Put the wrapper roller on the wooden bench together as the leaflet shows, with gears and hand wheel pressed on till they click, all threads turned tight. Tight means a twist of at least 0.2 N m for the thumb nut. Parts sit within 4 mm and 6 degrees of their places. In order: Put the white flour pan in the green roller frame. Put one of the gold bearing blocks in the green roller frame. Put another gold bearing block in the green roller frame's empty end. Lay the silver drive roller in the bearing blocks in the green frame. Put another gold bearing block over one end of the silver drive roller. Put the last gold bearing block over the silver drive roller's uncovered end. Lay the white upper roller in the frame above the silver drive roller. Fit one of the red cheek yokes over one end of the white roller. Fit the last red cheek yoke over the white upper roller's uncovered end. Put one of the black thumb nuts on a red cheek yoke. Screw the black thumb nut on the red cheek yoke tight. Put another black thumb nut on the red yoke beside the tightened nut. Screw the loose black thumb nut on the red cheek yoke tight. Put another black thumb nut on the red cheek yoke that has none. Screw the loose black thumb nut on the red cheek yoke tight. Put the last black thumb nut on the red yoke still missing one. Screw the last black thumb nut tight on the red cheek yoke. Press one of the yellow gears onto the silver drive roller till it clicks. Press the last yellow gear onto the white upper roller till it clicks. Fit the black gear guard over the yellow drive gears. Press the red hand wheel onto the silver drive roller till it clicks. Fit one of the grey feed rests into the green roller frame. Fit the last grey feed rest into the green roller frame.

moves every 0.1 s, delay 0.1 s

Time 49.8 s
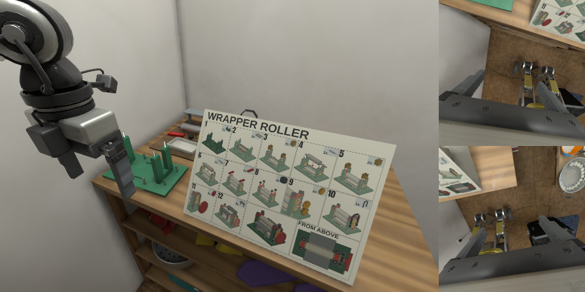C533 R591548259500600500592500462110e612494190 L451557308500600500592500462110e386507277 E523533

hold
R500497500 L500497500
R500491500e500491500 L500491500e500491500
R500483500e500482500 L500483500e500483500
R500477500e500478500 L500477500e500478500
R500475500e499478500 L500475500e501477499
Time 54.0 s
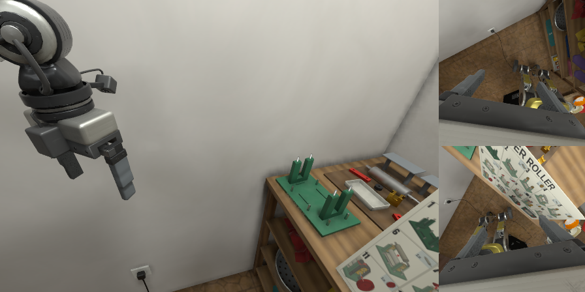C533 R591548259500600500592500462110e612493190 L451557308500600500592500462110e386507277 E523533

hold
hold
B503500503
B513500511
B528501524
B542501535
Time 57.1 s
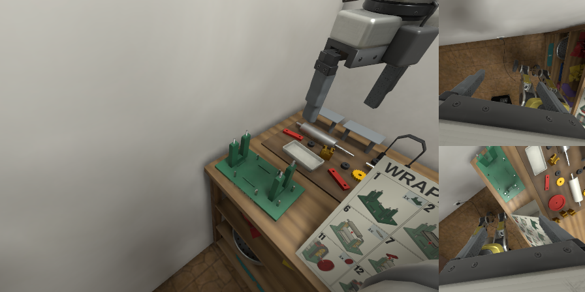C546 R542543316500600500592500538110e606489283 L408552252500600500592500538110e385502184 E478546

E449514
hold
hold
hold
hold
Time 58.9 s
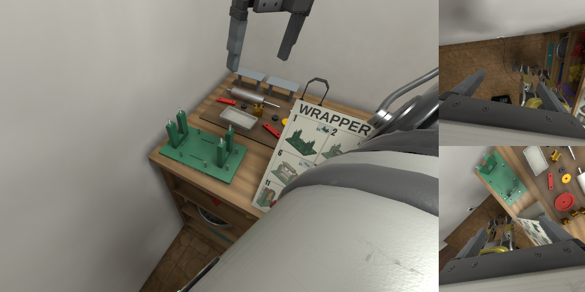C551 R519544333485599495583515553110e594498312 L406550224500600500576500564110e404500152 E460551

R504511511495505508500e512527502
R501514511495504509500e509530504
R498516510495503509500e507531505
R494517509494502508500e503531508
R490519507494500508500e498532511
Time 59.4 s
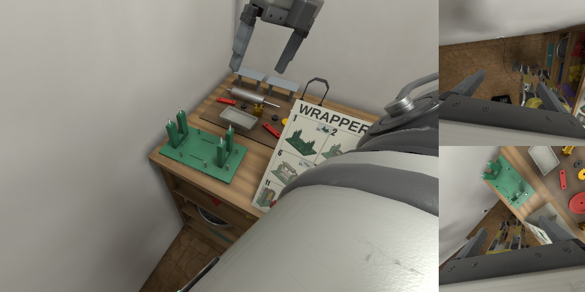C551 R518551339468594486583534545110e598514314 L406550224500600500576500565110e404500152 E460551

R485521504494498507500e496534513
R480520502494497507500
R475520500495495506500e485529518
R471519498496493504500e480530521
R468518496497491503500e476520521 Le500501500
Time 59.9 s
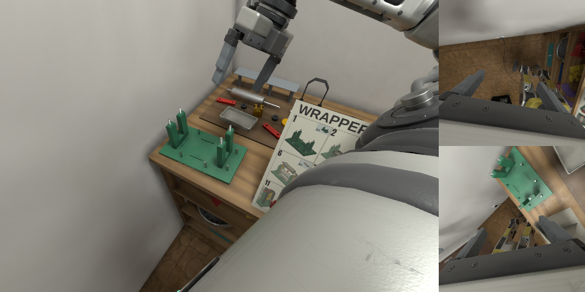C551 R507563340459588474574548546110e592532323 L406551224500600500576500565110e404500152 E460551

R466515494498490502500e474512521
R466514492500490500500e471507521
R467513491502489499500e469505520
R468511491503488498500e467501519
R471510492505488496500e465494518
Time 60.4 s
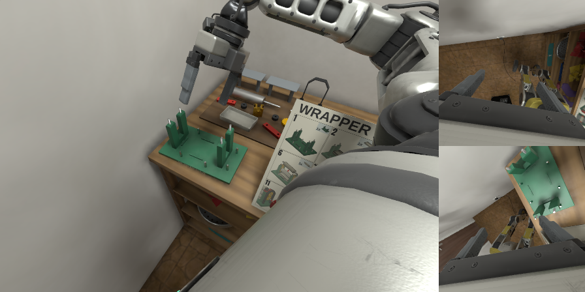C551 R489570336466588466563548561110e575535334 L406550224500600500576500564110e404500152 E460551

R474509493506489495500e468490515
R477507494508490495500e468484513
R480506497509490494500e471481511
R484505500510491494500e472481508 Le500501500
R487504502510492493500e473481506
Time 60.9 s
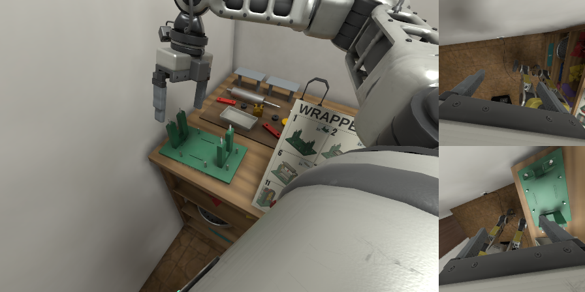C551 R477574333482595475554531578110e558527341 L406550224500600500576500564110e404500152 E460551

R490503504510493493500e476479503
R492502506510494494500e481478501
R495500507509495495500e484482500
R496498508509496495500e485483500
R498499508508497495500e487485499
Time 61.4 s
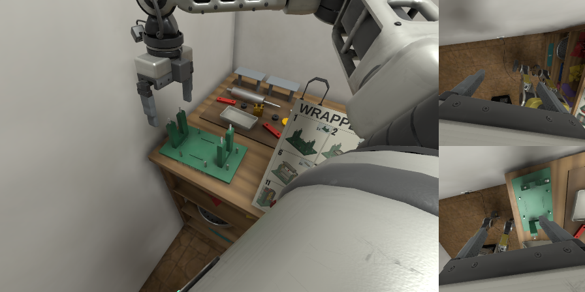C551 R473575337495600491547510588110e547517342 L406551224499600500576500565110e404500152 E460551

R498499507506498496500e490486498
R499498506505498497500e493489498
R500498504504499498500e496491498
R500499502
hold
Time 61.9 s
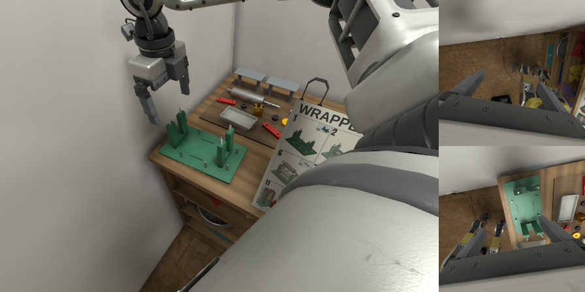C551 R472573339500600500545500589110e544511341 L406550224500600500576500564110e404500152 E460551

hold
R499501501500500501492
R498507508501500502500
R496514515502500504500
R494521523503499506500
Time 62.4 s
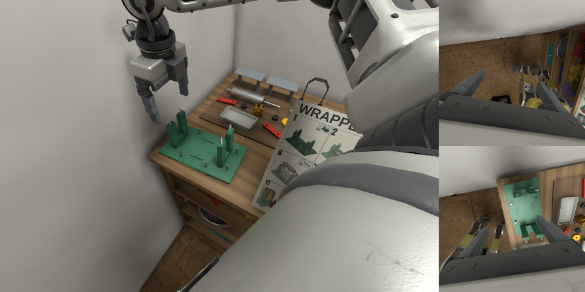C551 R471576343497600501545500589102e544513341 L406550224500600500576500565110e404500152 E460551

R492525528504499508500
R491526529505500508500
R492524527504500508500
R494519522503500507500
R496513516503500505500
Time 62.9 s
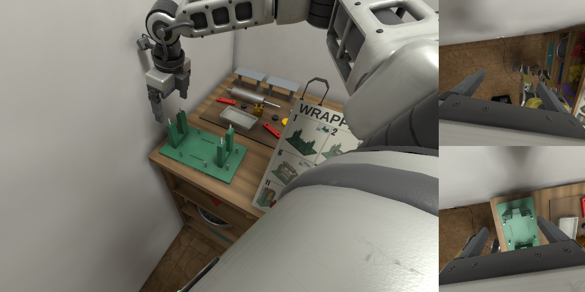C551 R467589357483598508544500590102e546520342 L406550224500600500576500565110e404500152 E460551

R497506508
R499502502
hold
hold
hold
R500506500
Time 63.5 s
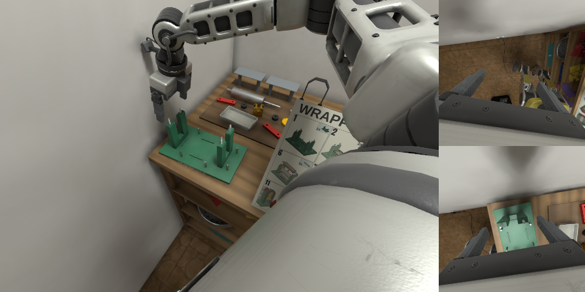C551 R466591359481598509544500590102e546521342 L406550224500600500576500565110e404500152 E460551

R500513499500501500500
R500518499
R500520499
R500521500
R500520500
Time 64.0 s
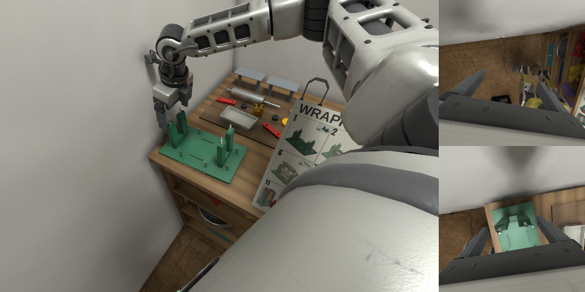C551 R466600359482598510545500589102e545525343 L406550224500600500576500565110e404500152 E460551

R500515500
R501511500e498501500
hold
R500501500
hold
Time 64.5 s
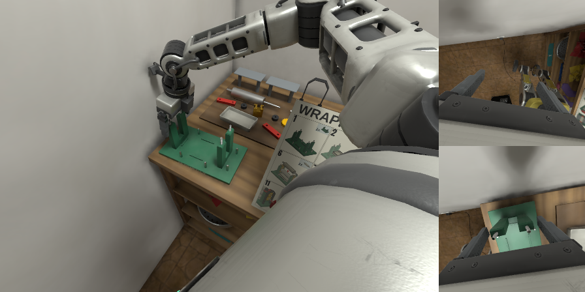C551 R467605359481598510545500589102e544527343 L406551224500600500576500565110e404500152 E460551

hold
R500500500499500500460
R500500500499500500460
R500500500500500500460
R500500500500500500490
R500500500500500500490
R500500500500500500490
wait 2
R502500501500501500500
R505500503500503500500
R511500506500506500500
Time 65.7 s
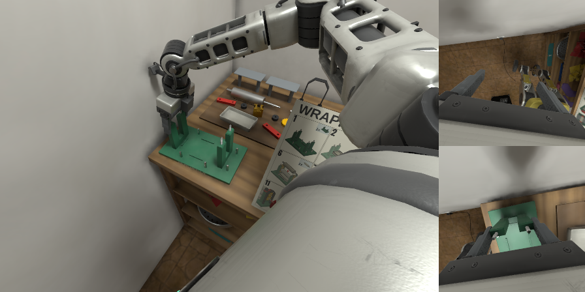C551 R467605359481598509545500589080e544527343 L406551224500600500576500565110e404500152 E460551

R517500510500510500500
R524500513500513500500
R529500512499513499500
R530500511499512498500 L503499501
R528502512499510497500
